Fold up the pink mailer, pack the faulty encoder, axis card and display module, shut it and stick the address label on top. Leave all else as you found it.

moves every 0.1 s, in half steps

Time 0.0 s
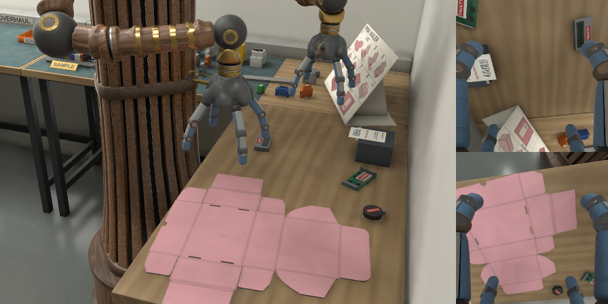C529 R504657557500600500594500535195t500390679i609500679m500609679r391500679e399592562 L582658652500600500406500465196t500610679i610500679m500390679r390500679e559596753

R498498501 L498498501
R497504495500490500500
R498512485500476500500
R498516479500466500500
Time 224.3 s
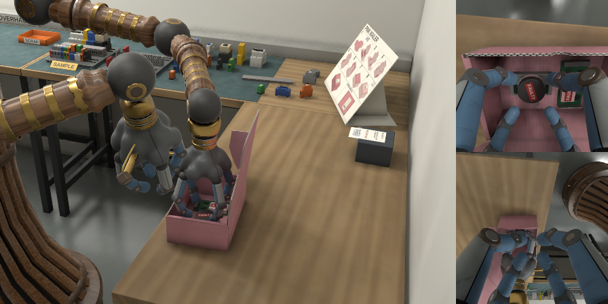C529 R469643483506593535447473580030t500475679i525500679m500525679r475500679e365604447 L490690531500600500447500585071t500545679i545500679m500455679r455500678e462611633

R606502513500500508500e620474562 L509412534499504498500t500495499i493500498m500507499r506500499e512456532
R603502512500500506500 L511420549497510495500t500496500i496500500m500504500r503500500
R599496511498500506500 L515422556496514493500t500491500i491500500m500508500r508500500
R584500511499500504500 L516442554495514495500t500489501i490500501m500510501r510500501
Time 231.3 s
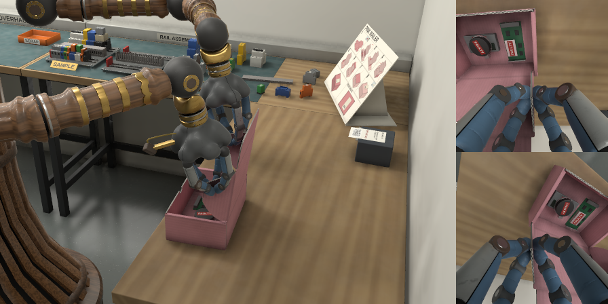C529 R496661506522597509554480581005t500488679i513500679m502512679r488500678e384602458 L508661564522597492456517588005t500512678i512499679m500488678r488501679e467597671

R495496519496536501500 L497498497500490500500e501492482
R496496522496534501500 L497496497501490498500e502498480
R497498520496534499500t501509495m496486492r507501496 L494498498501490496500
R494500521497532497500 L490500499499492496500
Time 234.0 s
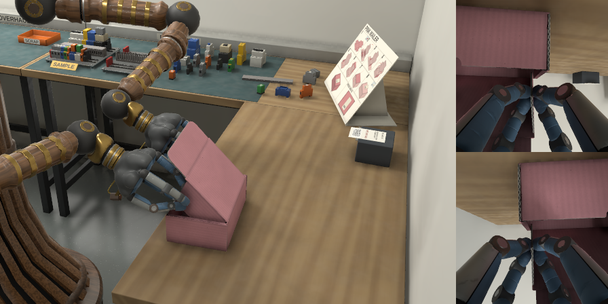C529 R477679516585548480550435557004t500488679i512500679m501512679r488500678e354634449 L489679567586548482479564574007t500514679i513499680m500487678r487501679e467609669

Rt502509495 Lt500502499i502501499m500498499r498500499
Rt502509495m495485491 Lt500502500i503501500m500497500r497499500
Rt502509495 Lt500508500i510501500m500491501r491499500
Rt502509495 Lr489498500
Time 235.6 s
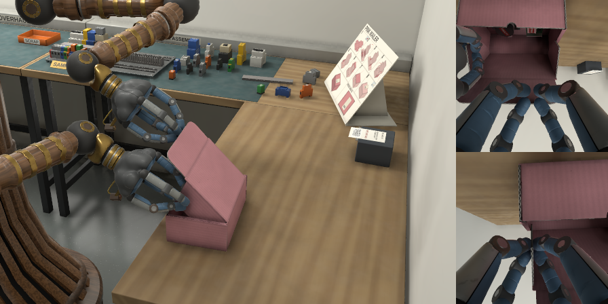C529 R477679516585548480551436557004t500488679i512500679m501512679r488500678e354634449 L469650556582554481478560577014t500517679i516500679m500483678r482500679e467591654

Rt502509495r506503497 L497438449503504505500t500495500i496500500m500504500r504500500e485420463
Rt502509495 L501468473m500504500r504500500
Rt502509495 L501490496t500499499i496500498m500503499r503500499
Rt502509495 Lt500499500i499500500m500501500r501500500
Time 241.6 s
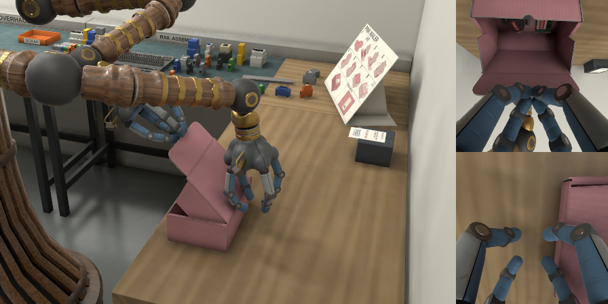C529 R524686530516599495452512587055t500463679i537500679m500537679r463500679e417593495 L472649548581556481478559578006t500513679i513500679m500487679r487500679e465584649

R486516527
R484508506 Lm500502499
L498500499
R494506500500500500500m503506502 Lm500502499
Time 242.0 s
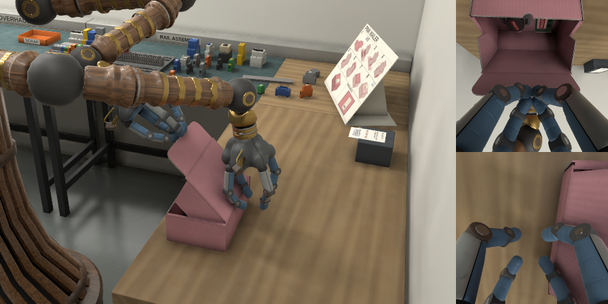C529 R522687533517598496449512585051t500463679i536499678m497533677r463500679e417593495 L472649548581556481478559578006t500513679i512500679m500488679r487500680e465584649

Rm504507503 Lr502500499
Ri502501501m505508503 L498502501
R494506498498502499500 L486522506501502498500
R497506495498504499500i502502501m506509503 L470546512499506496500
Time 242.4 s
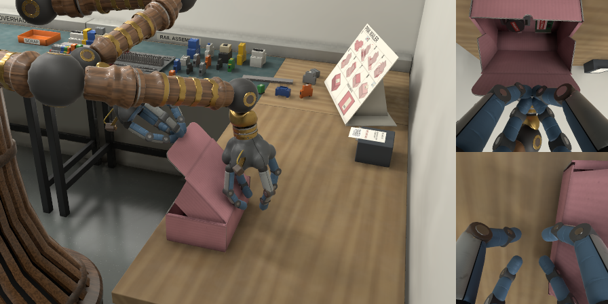C529 R522687533516599496449512585052t500463679i536499679m497534678r463500679e417593495 L471650549581555480479559578005t500513679i512500679m500488679r487500679e465585649

R498506493499506498500m506509503 L462562516499506496500r502500499e503538490
R498506493499506498500m506508502 L464568517499504498500e501540488
R498506493i502501500 L471570515499502498500i499500499e500544485
Ri502500500m505505501 L476574512m500502499e500550485
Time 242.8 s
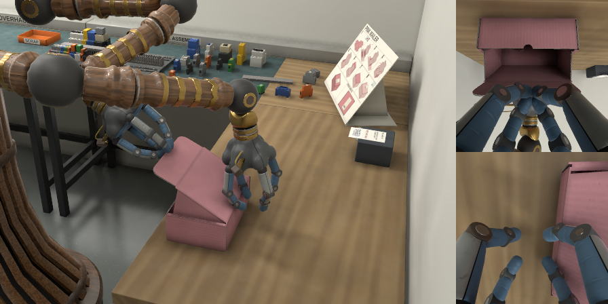C529 R522687532516599496452512587057t500463679i537501679m499539680r463500679e417594495 L463664551582553476483560578005t500512679i513500679m500488679r488499679e466594645

R497504497498500499500 L481576509i498500499r502501499e499550483
R496504499i500499500m505503501e501508502 L485576508m501503499e498550485
Re505502505 L490574506e497546487
Rm506503501 L493576504i497499499e496548491
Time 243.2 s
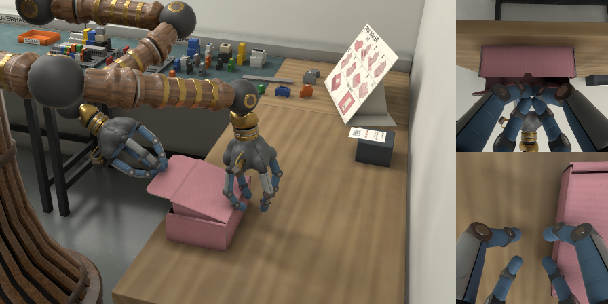C529 R523688532516599496453511587056t500463679i538500679m499539679r463500679e417594495 L458680553582553476484560578007t500514680i514501680m499488679r487499679e465604641

L501570502t500497499m502503498e495546495
L511556499i496498498e498534501
Rm506503501 L520538495t500496498e499518504
L527524493t500495497i495497497m502504498
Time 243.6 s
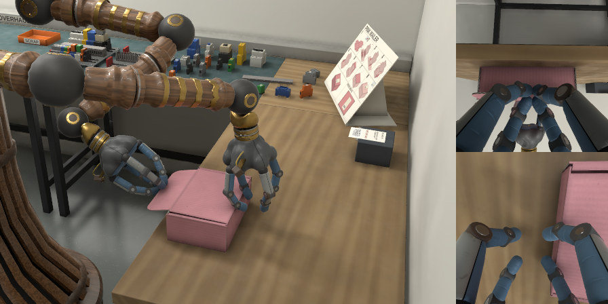C529 R523687532517599496453512587054t500463679i537499679m499536679r463500679e417593495 L459692553582553477483560578008t500514680i514502680m499488679r487499679e464612639

L527498493t500494497i495497497r503501498
Ri501503501m507507501 L526470495501500502500i494496497m502504499r503501499
Rm508509502 L526452495501500504500t500493497e507460521
Ri504505502m509511503 L529448493501500504500i493495497r504501499
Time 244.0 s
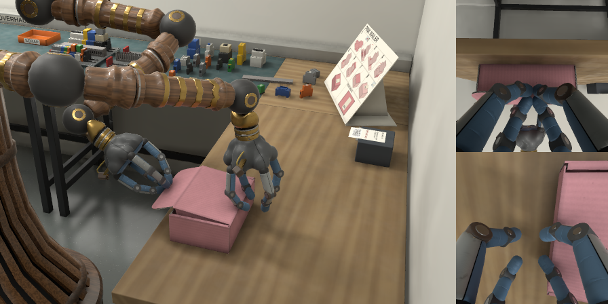C529 R523687531517598495453512587049t500463679i533497678m498531677r463500679e417593495 L462688552580555477482559579007t500515680i514502680m500488679r487500679e465608642

R489504503497500495500i506506502m509513504 L533452493502500507500t500492496
R489502503496500491500i506506502m509514504 L538458490505500512500t500493496i493495497m502503498r502500499
R486498504495500488500i506506501m509515504 L543464489505500518500r501500499
R482494503494500484500i506506501m509515504 L547474488508500525500i492494496
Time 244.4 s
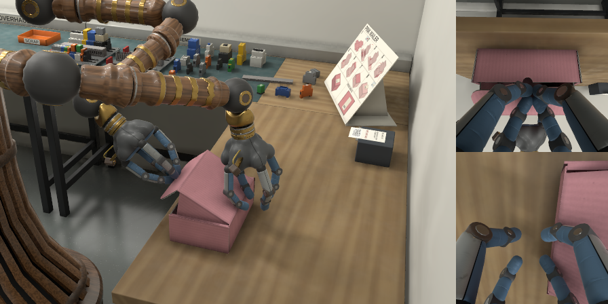C529 R523686531523597493454517587051t500463679i535499679m500533678r463500679e415591492 L469680550575563479477555580005t500513680i514501680m500489678r488501679e466600648

R480492505493500479500i507505501m509515503 L544486491509500527500t500492496i491494495m502502499r500499500
R478492504492500475500m508513503 L535498493508500529500t500496498m500501499e503482528
R476492504490500470500i504501501m506511502 L520510495507500527500t500500501i496499497m499500500e501494517
R474492505489500466500m505510502e478470475 L504518499506500522500t500501501i498501499e501508513
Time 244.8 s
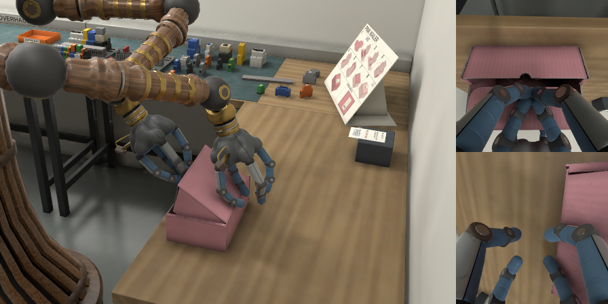C529 R521683532540591488458530586058t500463679i539503679m502540680r463500679e410584486 L475680548560579483466543584004t500511679i513499680m501488678r489499678e467597654

R475494508489498466500i503500501m505508501e483478481 L495528503505500520500t500501500i499501499e502518509
R476496506491498466500i502500501m504508501e484490481 L493532504505500520500m499500500
R482500505494498476500i501499501m504507501 L495524503503500513500
L501510502i498500499
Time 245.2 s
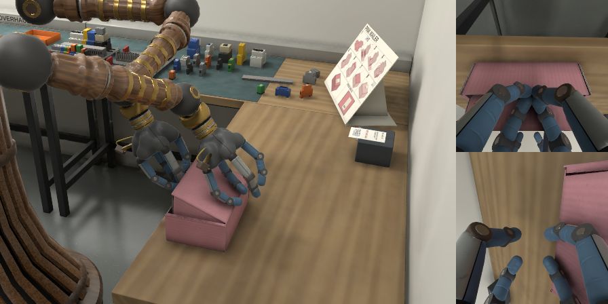C529 R518681533560578483466544583058t500462679i539501680m502540679r463500679e406580481 L473686549549586486461536585005t500513679i514500680m501489678r489501679e467600655

Rm504506501 L504502501
R495506503498500499500i500499500m503505501 Lm498499501
hold
Rm503505501 Lr499499501
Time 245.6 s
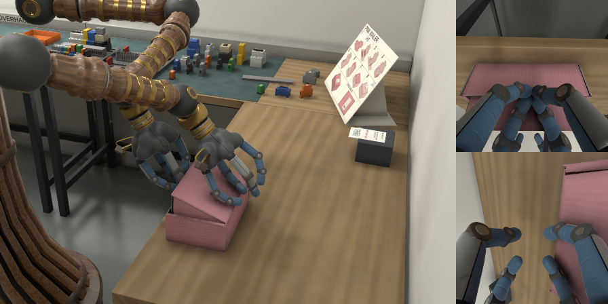C529 R518681533560578483467544583057t500462679i539500680m501539679r463500679e406580481 L472687549549586486461536585005t500513679i514500680m501488679r489500679e467600655

Ri499500499m503505502 L504500501m497499501
Rm502505502 L483500508497500489500
L460498518494500476500t500501499i500500499m497498500r497499500
R494504498498500493500 L458486538492502475500t500503500i503500499m498496500r495500500e502492507
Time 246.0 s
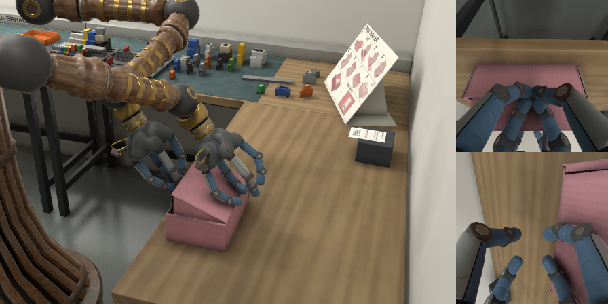C529 R518681533560578483466544583056t500462679i538500679m501538679r463500679e406580481 L469686550556581484464541584007t500513679i513500679m499487680r487500680e467601654

R492502500494500486500i500501500m502505501 L474472563493502481500t500501500i500500499m500499499r499500499e502480538
R487502501491502479500 L491464585497500489500t500505500i505500500m501494500r495500500e503472569
R487502503490502475500 L502462596498498493500t500502500i502500500m501498500r499500500e501466587
R494498500m503504501 L512462597500498494500t500507500i507500500m501493500r494500500e497462595
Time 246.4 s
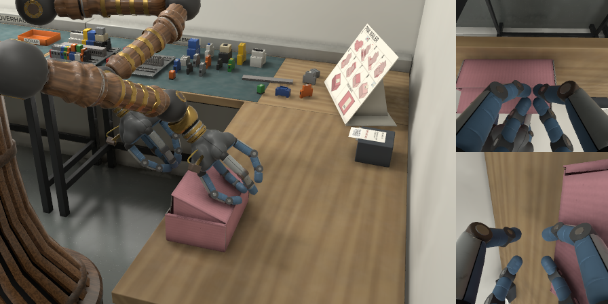C529 R516680533570569480473551581055t500462679i537499678m499538679r463500679e405583479 L466679567564574481470548582015t500517679i516500679m500483679r483500679e467595667

R503492497m504505501 L517466594500500494500t500502500i502500500m500498500r498500500e491466601
R512482493501502511500 L533472584499500496500t500506500i507500500m500493500r493500500e483468597
R514472494508502525500m502502500 L548480574499500496500t500510500i511500500m500490500r489500500e480472596
R491468504510500532500i500499500m499498499 L568490561m500490500e477480589
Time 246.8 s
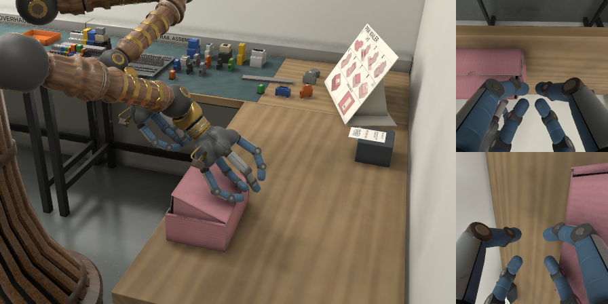C529 R519677532565574481470548582060t500462679i537501679m503542680r463500679e405578481 L474673585567572480472550582027t500523679i523500678m500477679r477500679e464587689

R459478513509500534500t500501500i499499500m497496499r501500500 L583500552501500498500e477484583
R437484518509500534500t500503499i497500499m497494498r503500499 L590502548e476486572
R428488519511500534500t500502500i499500500m498498500r501500500 L593502547499500498500e475490566
R426492521511500534500t500501500i499500500m500498500r501500500 L593504545499502496500e477494554
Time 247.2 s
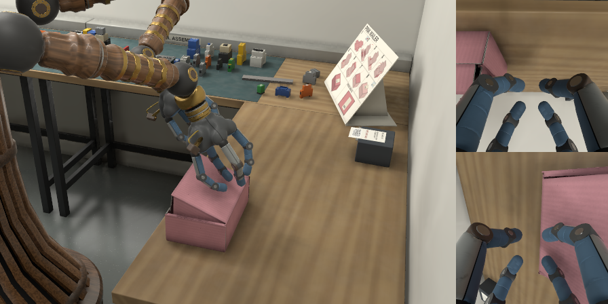C529 R506674536544589487459533585053t500465679i536500678m500537679r464500678e403570481 L493674596568571480472550582040t500530679i530500678m500470679r470500679e458584706

R426490519511500534500t500504498i495500498m500494498r505500498 L593502545e479494546
R429494518511500536500t500501500i499500500m500497500r501500500 L593502545499502498500e480498542
R433498519511500536500t500503499i497500499m500496499r503500499 L593502545e483500537
R451516513508500531500t500504499i494500498m500494498r505500498 L593504547499500498500e486502527
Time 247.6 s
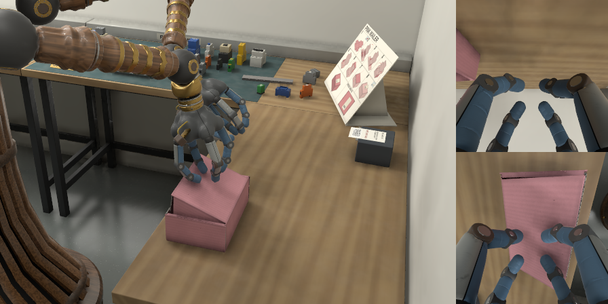C529 R491673541520598494453515587048t500466678i534500678m500534678r466500678e402569480 L514675606569570479474551582040t500530679i530500678m500470679r470500679e453582715

R474534505508500525500t500499501i501500501m500501501r499500501 L593504545499500496500e490502520
R485548502508502525500 L592504544e494506513
R489550501506502522500i506500503m501506503 L592502542499502498500e495502511
R492542500504500514500i505500502m501505502 L592504544499502498500e499510504
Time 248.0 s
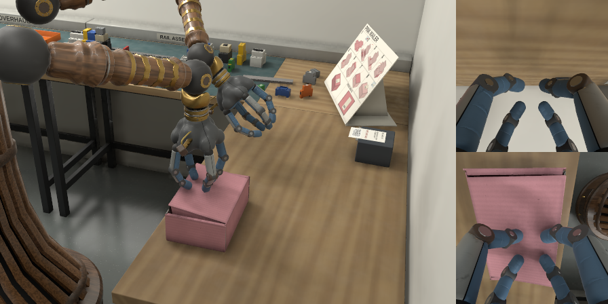C529 R487682542502600499452502588047t500466679i533500678m500533678r466500678e406578482 L535676616570568478476552582040t500530679i530500678m500470679r470500679e451582719

R494526498m501505502 L592502544499500496500e502510499
R501496488499506502500 L592500544499500496500e507506490
R508470473498516499500 L590502544e511508482
R518444459500524500500i499500500m500500499 L592502542499502498500e515510477
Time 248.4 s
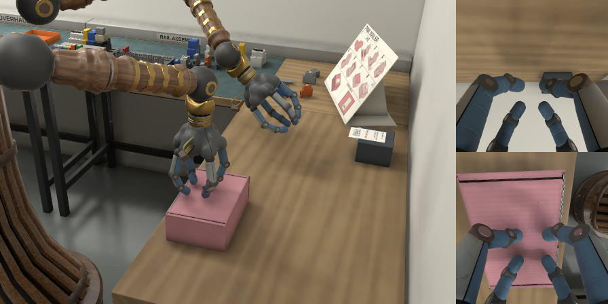C529 R487682540500600500457500590052t500466679i536500679m501537680r466500679e406579482 L556677627571567477477552582040t500530679i530500678m500470679r470500679e452582719

R524430451500530500500m499498499 L592502542e516510473
R517448463500522500500 L592502544499500498500e520512466
R504478485500510500500 L592502542499500496500e523508456
L592504542
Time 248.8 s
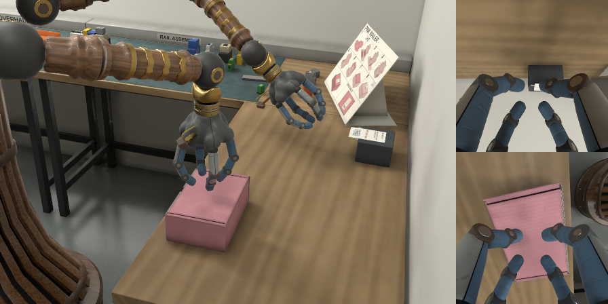C529 R491672533500600500471500596050t500466679i535500679m500535679r466500679e404574480 L577678637572565476478554582040t500530679i530500678m500470679r470500679e455583713

L589502539e528522445
L560498525499500498500e518524464
L520498510e509516482
L499496498501500498500
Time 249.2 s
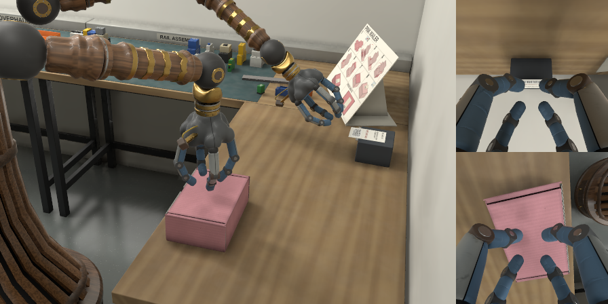C529 R491672533499600500471500596050t500466679i535500679m500535679r466500679e404574481 L591679644572565475480554581040t500530679i530500678m500470679r470500679e458585707

hold
hold
hold
R499500498 L495500496
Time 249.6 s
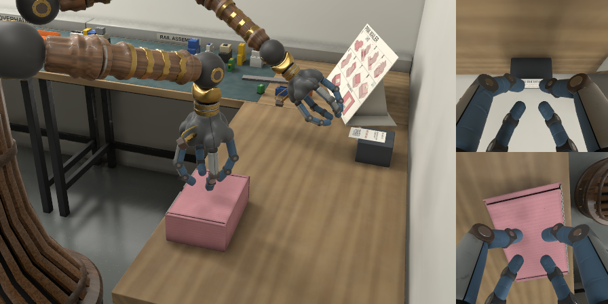C529 R491672533500600500471500596050t500466679i535500679m500535679r466500679e404574481 L591679643572564475480554582040t500530679i530500678m500470679r470500679e458585707

R499502496 L493498494
hold
hold
hold
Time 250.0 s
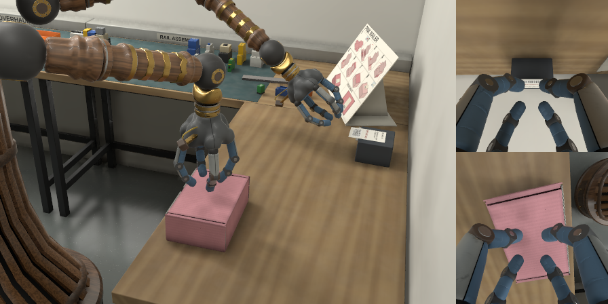C529 R491672532499600500471500596050t500466679i535500679m500535679r466500679e404575480 L591679643572564475480554582040t500530679i530500678m500470679r470500679e458585707

L497514495498500491500t500499500m500501500r501500500
L502526492494500484500t500496498i495500498m500506497r506500497
L506532493493500481500t500499500i499500500m500501500r501500500
L509528496492500477500t500498499i497500499m500503499r503500499
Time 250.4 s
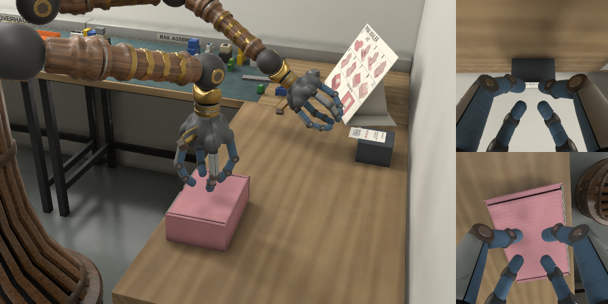C529 R491672532500600500471500596050t500466679i535500679m500535679r466500679e404575480 L591682642577559474484557580036t500528678i528500678m500473678r473500678e456599713

L510530493491500473500t500502501i502500501m500497501r497500501e479640517
L514530494491500473500t500498499i496500499m500504499r504500499e477642502
L524524490491500479500t500498501i498500501m500502501r502500501e487610478
L534518489496498486500t500499500i499500500m500502500r502500500
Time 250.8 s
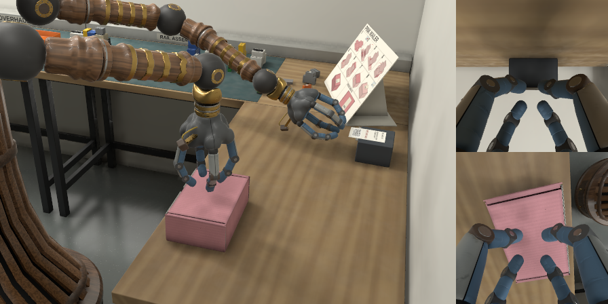C529 R491672533499600500471500596050t500466679i535500679m500535679r466500679e404575480 L597689640586542470495564576033t500527678i526500678m500474678r474500678e452625715

L538508482498500491500t500501501i502500501m500499501r499500501
L538504482t500496500i496500500m500504500r504500500
L526498489499498496500i496500501
L508496494t500495500
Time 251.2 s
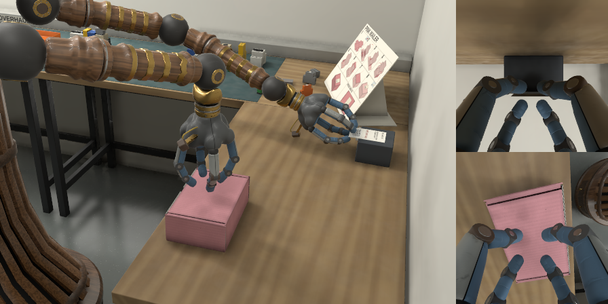C529 R491673532499600500471500596050t500466679i535500679m500535679r466500679e404575480 L605690637588538470497565576028t500524679i525500679m500477679r476500679e455630705

L498498499t500495500i495500500m500505500r505500500
Lt500496500i494500499m500504500r504500500
L499498498t500495500i494500500m500504500r504500500
R499500498 Lt500495500i495500500m500505500r505500500
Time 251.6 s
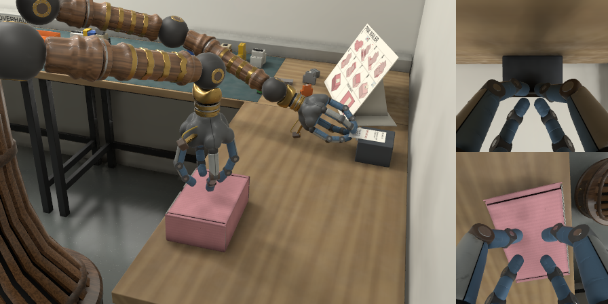C529 R491672533500600500471500596050t500466679i535500679m500535679r466500679e404575481 L605690637588537471497565576018t500519679i519500679m500481679r481500679e455631705

L499496498t500495500i495500500m500505500r505500500
L499496498t500495500i494500500m500505500r505500500
Lt500495500i494500500m500505500r505500500
L498496499t500495500i494500500m500505500r505500500
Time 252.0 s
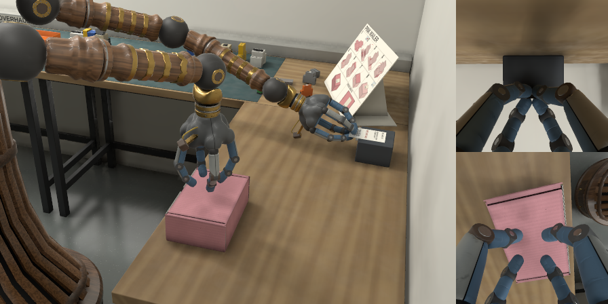C529 R491673533499600500471500596050t500466679i535500679m500535679r466500679e404575481 L606690637588537471497565576008t500513679i513500680m500486679r486500679e455631704

Lt500500499i494500499m500500499r500500499
Lt500498499i496500498m501504498r503501498
Lt500494496i491500494m501509495r509501495
Lt500489495i486499491m501514493r514501493
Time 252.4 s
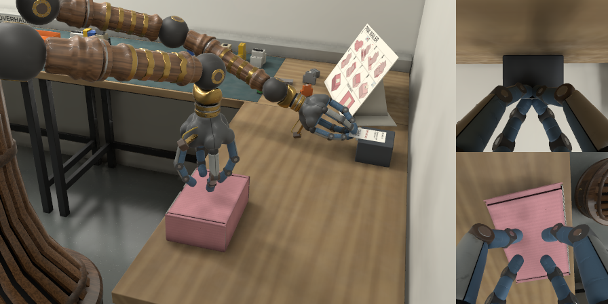C529 R491673532499600500471500596050t500466679i535500679m500535679r466500679e404575481 L606690637588537471498565576007t500513679i512500680m499487679r487499679e455630704

Ri499500500m500499500 Lt500488494i483500490m501517491r516501491
R500496492500512500500 L497488497t500489494
R505494483499526502500t500501500r501500501 L497474497
R506494477499534504500m500499500 L497458497
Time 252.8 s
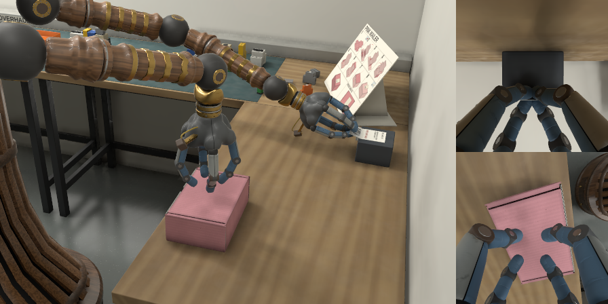C529 R492672531499600500481500598049t500466679i534500679m500534679r465500679e404575481 L606688637588537471497565576003t500511679i510500679m500489679r488500678e456629705

R504494478497536503500i499500500m500499500r501500500e511502513 L494444498t500491495i486500492m501513493r513500493
R504494478497536503500e510498515 L494430498t500492496i488500493m500511494r511500494
R506492479499534504500e511504513 L494424498t500493496i489500493m500510494r510500494
R506492477499534504500e511508511 L486428492
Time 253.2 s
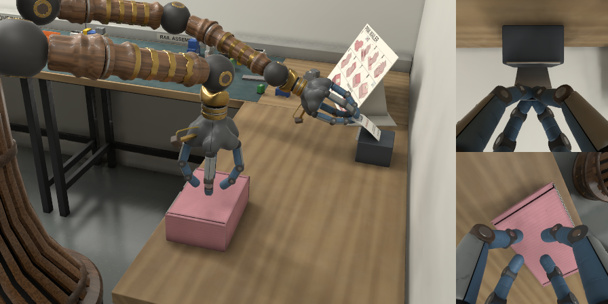C529 R494671526495600499508501600047t500467679i534500679m500534679r467500679e405574482 L606674637588537471498565576003t500511679i510500679m500489679r489500679e457617709

R506494477497536503500t500501500i499500500m500499500r501500500e511508511 L473442478
R506494477497536503500e511510511 L451464459r510500495
R506494477499534502500t500502500i498500500m500498500r502500500e511508511 L433480444i488501493r510500494e495498511
R506494479499534502500t500501500e511508513 L420492436t500492495i486501492m500512493r512500493e492510508
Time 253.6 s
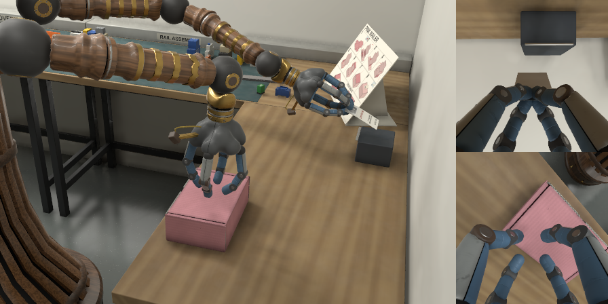C529 R496670521493600500534503594045t500468679i533500679m500533679r467500679e406574483 L596666629588538471497565576003t500511679i511500679m500489679r489500679e455612714

R506492477497536503500t500501500e513508514 L415496431t500491494i485501491m500514492r513500492e495518505
R506494477497536503500e513510514 L414498430t500490494i485500491r514500492e499524498
R506496479499534504500t500501500i499500500m500499500r501500500e513512514 L414498430500498500500e500524492
R506494479499534504500 L414498428e504522485
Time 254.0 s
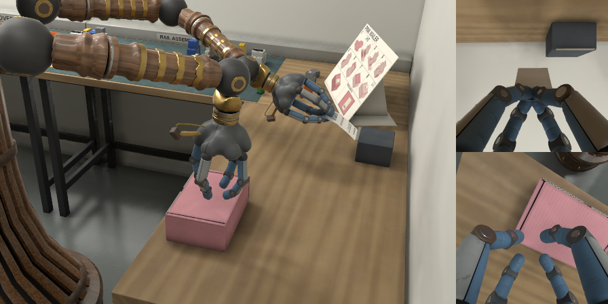C529 R498669517490599501558506581043t500469679i532500679m500532679r469500679e407574485 L578665615588538472497565576002t500511678i510500679m500489679r489500678e454615716

R506494477499536502500t500501500i499500500m500499500r501500500 L415498426m500514491e505522481
R506494477498536501500 L414498428e509520475
R505494476497534503500 L415498431e510520472
R506494477499534504500 L415498431m500514492e512522466
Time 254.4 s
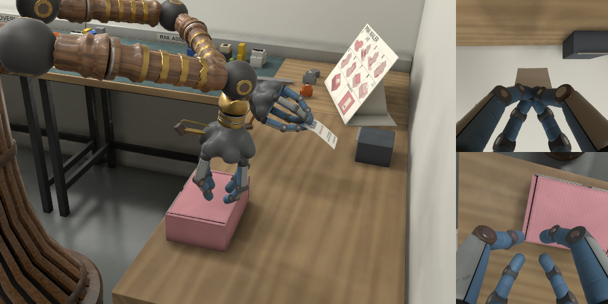C529 R500668512488599502578508563042t500470679i531500679m500531679r469500679e408574486 L560665599588538472496565576002t500511678i510500679m500489678r489500678e454619713

R506494479499534504500 L414498428e513522460
R504496487499522502500 L414500428500498500500e515524454
R499498496498508499500 L414498428i484501491e516520449
R496498499 L414498430e516522444
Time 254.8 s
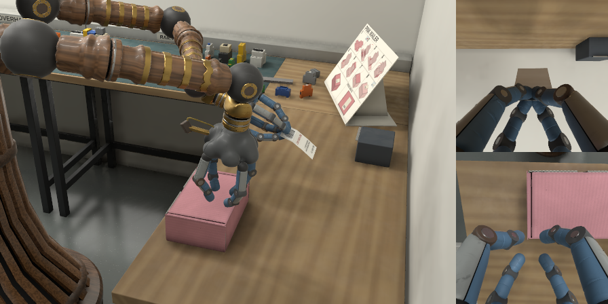C529 R501668509486599504587510548041t500470679i531500679m500531679r469500679e409575487 L542665584588538472496565576002t500511678i510500679m500489678r489500678e457623705

R496498499500500500500 L414498430r513499493e517520440
L415500431e516520434
R498498501 L415500431500498500500i484501490e515520430
L415498431e513520425
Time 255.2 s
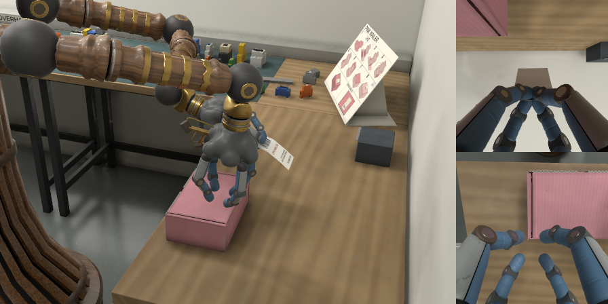C529 R501668509486599504587510548041t500470679i531500679m500531679r469500679e409575487 L523665569588538473495565576003t500511678i510500679m500489679r489500678e461627692

L415498431e510520418
L415498433t500493496i488501493m500510495r509499495e508518417
L413500432i487501492e505520414
L415498433500498500500i488501493m500509495e500522409
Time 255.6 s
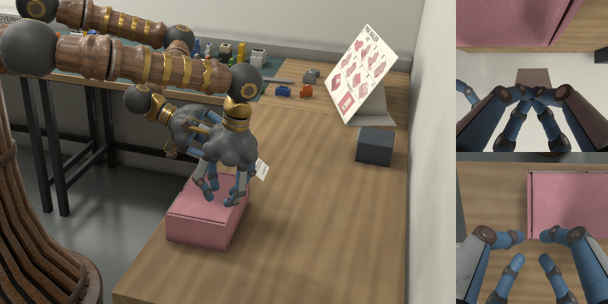C529 R501668509486599504587510548041t500470679i531500679m500531679r469500679e409575487 L505665554589538473495565576003t500511678i510500679m500489679r489500679e463631675

L417498433e497518406
L415498433e493516405
L416500435r508499495e489516406
L443498457e491510435
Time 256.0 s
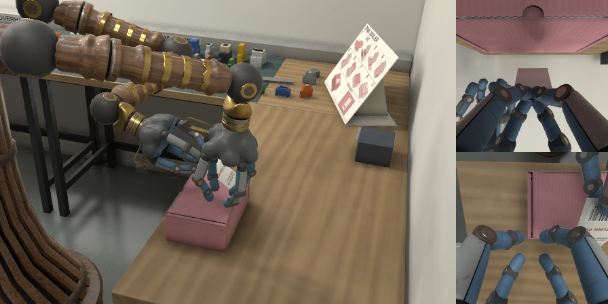C529 R501668509486599504587510548041t500470679i531500679m500531679r469500679e409575487 L487665539589538474494565576003t500511678i510500679m500489679r489500679e461634654

R498498501 L480498484
L498498501498500499500i487501492r510500494
hold
Li489500494
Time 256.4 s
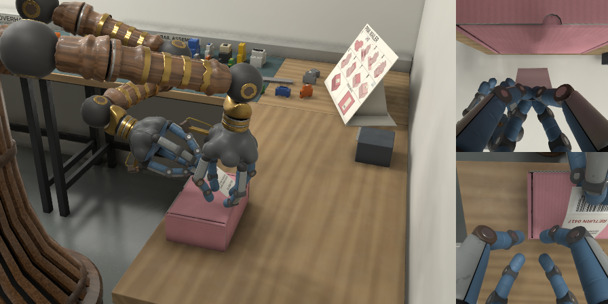C529 R501668509486599504587510548041t500470679i531500679m500531679r469500679e409575487 L484665536589538474494566575003t500511678i510500679m499489679r488500678e461635651

L499498502
L499498502
R497496503 L501498504
R496496505 L502496507
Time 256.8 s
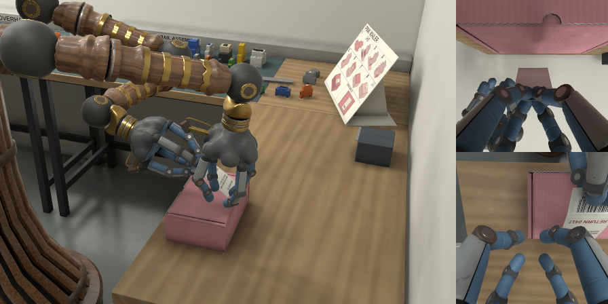C529 R501668509486599504587510548041t500470679i531500679m500531679r469500679e409575487 L485665537589538474494566575003t500511678i510500679m499489679r489500678e461635651

hold
Lr511500494
hold
R499498504 L498500501
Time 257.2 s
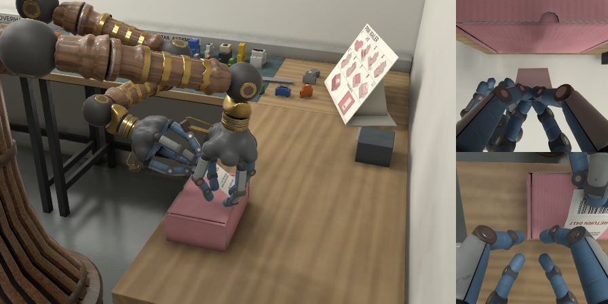C529 R501667509486599504587510548041t500470679i531500679m500531679r469500679e409575487 L485665537589538474494566575003t500511678i510500679m499489679r489500678e461635652

R496506536499500498500 L496520501
R493514579498500493500 L496544501m500508495
R492518602496500491500e514492523 L493550502e490522497
R492518602498500491500e515492527 L495542505
